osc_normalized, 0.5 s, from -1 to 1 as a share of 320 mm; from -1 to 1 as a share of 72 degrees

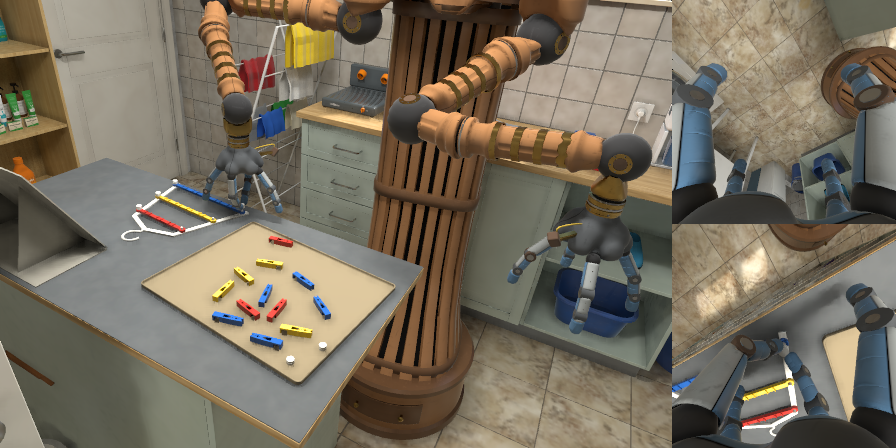R 355 -488 45, 0 0 -100, 100 9 0, 10, tips 0 -15 178, 116 0 177, 0 15 178, -115 0 177. L 580 377 150, 0 0 -100, 0 -100 0, 195, tips 0 110 179, 110 0 179, 0 -110 179, -110 0 179. Base. Camera 1440 141 704, -83 -25 -50, -32 94 6

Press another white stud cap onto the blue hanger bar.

[0.001, -0.001, -0.040, 0.000, 0.000, 0.000, 1.00, 0.000, 0.000, 0.000, 0.000, 0.000, 0.000, 0.000, 0.000, 0.000, 0.000, 0.000, 0.000, 0.000, 0.000, 0.000, 0.000, 0.000, 0.000, -1.00, 0.000, 0.000, 0.000, 0.000, 0.000, 0.000, 0.000, 0.000, 0.000, 0.000, 0.000, 0.000, 0.000, 0.000, 0.000]
